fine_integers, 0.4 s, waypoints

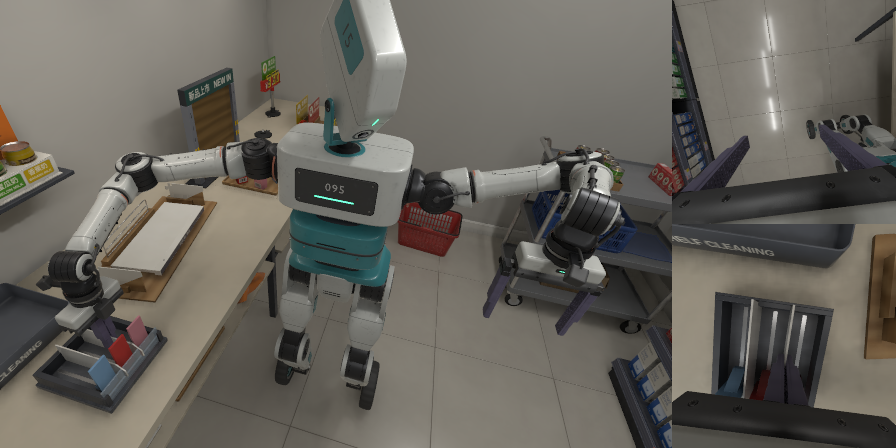R 480 -462 49, 1 0 -100, -100 2 -1, 2. L 325 441 307, 0 0 -100, 0 -100 0, 128. Base. Camera 860 155 851, -78 -16 -60, -25 97 7
47974,-46228,4890,-22005,22359,-49,176,32540,44131,30670,31416,5,14,12800,0,0,0

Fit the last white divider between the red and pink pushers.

47958,-46248,5171,-21964,22405,-46,1276,32554,44120,30671,31417,5,10,12800,-28,9,-2
